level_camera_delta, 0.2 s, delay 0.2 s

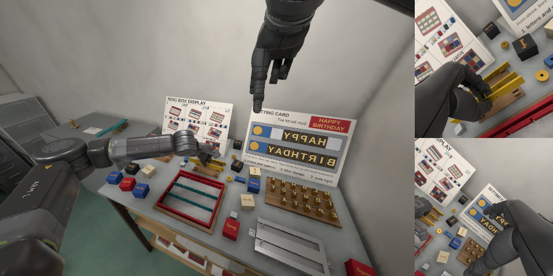R 108 104 303, 0 100 0, 25 0 97, 96, tips 15 -12 123, 24 105 124, 6 106 125, -10 40 66, -21 39 59. L -14 457 448, 3 100 5, -42 5 -90, 0, tips 15 -39 124, 24 -53 125, 6 -52 125, -10 -40 63, -21 -39 57. Base. Head 15 31. Camera 544, -1 58 82, 100 2 0

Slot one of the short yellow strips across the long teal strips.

R500500500t500500500i499500500m500500500r500499501l500500500 L499491479500534500500t501490496i499506498m500505497r500500496l500499497
